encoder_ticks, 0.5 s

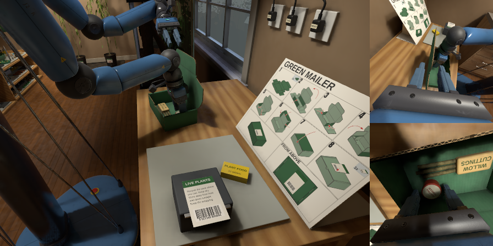R joints -14 11 82 -3 -85 21, 524 -120 798, 14 -2 -99, 13 99 0, 61. L joints 2 33 74 58 -107 100, 598 50 1033, -11 -81 -57, -99 12 2, 34. Torso joints 724. Base. Camera 180 -774 1239, 40 72 -56, 86 -50 -3
1893,2172,2984,2016,1077,2288,61,2067,2422,2891,2706,828,3190,34,724,0,0,2048

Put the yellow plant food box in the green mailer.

1912,2169,3172,2014,894,2289,69,2066,2422,2892,2706,828,3191,34,724,0,0,2048
